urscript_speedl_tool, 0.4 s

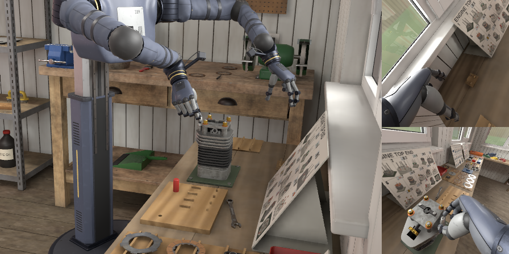R 43 424 1505, 46 89 -3, -6 0 -100, 13, tips 15 27 124, 15 66 126, 6 44 74, -10 40 66, -21 39 60. L 341 401 1697, -1 100 0, -73 -1 68, 94, tips 15 8 124, 24 -101 125, 6 -101 125, -10 -41 66, -21 -39 60. Base. Camera 608, 1 29 96, 100 -4 0

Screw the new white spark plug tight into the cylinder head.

speedl(in_tool([-0.006, 0.000, 0.008, -0.02, 0.66, 0.04]), a=5) # right
rq_move(221) # right
set_thumb([0.000, 0.000, 0.000]) # right
set_index([0.000, 0.000, 0.000]) # right
set_middle([0.000, 0.000, 0.000]) # right
set_ring([0.000, 0.000, 0.000]) # right
set_little([0.000, 0.000, 0.000]) # right
speedl(in_tool([0.000, 0.000, 0.000, 0.00, 0.00, 0.00]), a=5) # left
rq_move(6) # left
set_thumb([0.000, 0.000, 0.000]) # left
set_index([0.000, 0.000, 0.000]) # left
set_middle([0.000, 0.000, 0.000]) # left
set_ring([0.000, 0.000, 0.000]) # left
set_little([0.000, 0.000, 0.000]) # left
set_base([0.000, 0.000, 0.000])
